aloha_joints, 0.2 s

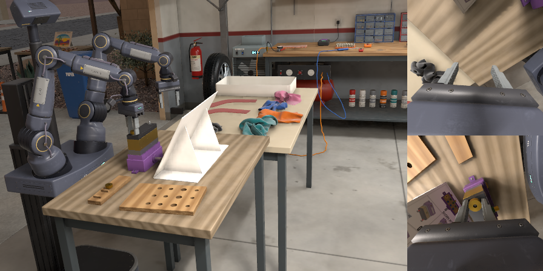R joints -69 37 -52 92 10 71 127, 416 -27 177, 0 0 -100, -94 34 0, 28. L joints -5 7 -22 95 -17 73 -57, 398 376 181, 0 0 -100, -71 -71 0, 74. Torso joints 509. Base. Camera 1300 -1497 723, -34 88 -33, 94 34 -6
[-0.092, 0.130, -0.384, 1.659, -0.297, 1.269, -0.996, 0.67, -1.205, 0.638, -0.909, 1.608, 0.175, 1.247, 2.224, 0.25, 0.509, 0.000, 0.000, 0.000]

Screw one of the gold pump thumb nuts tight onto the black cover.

[-0.092, 0.131, -0.385, 1.659, -0.296, 1.268, -0.997, 0.67, -1.226, 0.655, -0.949, 1.607, 0.202, 1.253, 2.357, 0.17, 0.510, 0.000, 0.000, 0.000]
